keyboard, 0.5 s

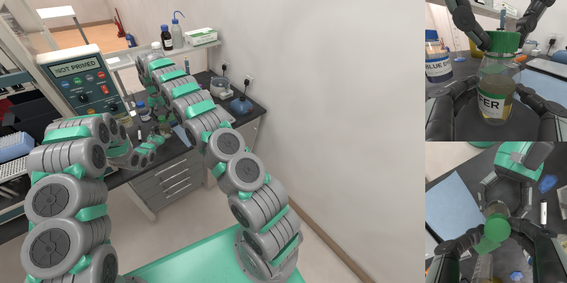R -281 628 720, 0 100 0, -98 0 -20, 34, tips 0 -25 145, 12 26 146, -12 25 146. L -286 707 713, 19 19 96, 98 0 -19, 60, tips 0 41 145, 12 -35 146, -12 -36 146. Camera 768, 0 76 65, 100 0 0

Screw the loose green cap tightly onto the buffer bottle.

R> a1 s1 e50 x14 L> x15
